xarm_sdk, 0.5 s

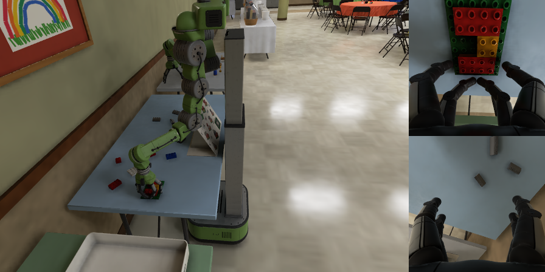R 360 -486 1043, 0 0 -100, 90 43 0, 126, tips 18 -74 147, 18 74 147, -18 74 147, -18 -74 147. L 300 458 786, 0 0 -100, -100 -3 0, 89, tips 18 53 146, 18 -52 146, -18 -8 146, -18 8 147. Base. Camera -132 1283 1680, 13 -83 -54, -99 -12 -6
right.set_servo_cartesian([359.8, -486.0, 1043.2, 180.0, 0.0, 115.8])
right.set_gripper_position(850)
right.move_thumb(18.4, -73.8, 146.7)
right.move_index(18.4, 73.7, 146.7)
right.move_middle(-18.4, 73.7, 146.7)
right.move_ring(-18.4, -73.7, 146.7)
left.set_servo_cartesian([299.8, 457.8, 786.0, 180.0, -0.1, -88.6])
left.set_gripper_position(601)
left.move_thumb(18.3, 53.5, 145.9)
left.move_index(18.4, -51.7, 145.9)
left.move_middle(-18.4, -7.8, 146.5)
left.move_ring(-18.4, 7.9, 146.6)
base.move(0.0, 0.0, 0.0)

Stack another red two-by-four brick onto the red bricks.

right.set_servo_cartesian([360.0, -486.0, 1043.0, 180.0, 0.0, 115.8])
right.move_middle(-18.4, 73.6, 146.7)
right.move_ring(-18.4, -73.6, 146.7)
left.set_servo_cartesian([305.6, 455.7, 808.6, 179.9, -0.1, -89.1])
left.set_gripper_position(366)
left.move_thumb(18.3, 34.9, 146.2)
left.move_index(18.4, -34.9, 146.5)
left.move_middle(-18.4, -34.8, 146.5)
left.move_ring(-18.4, 34.9, 146.6)
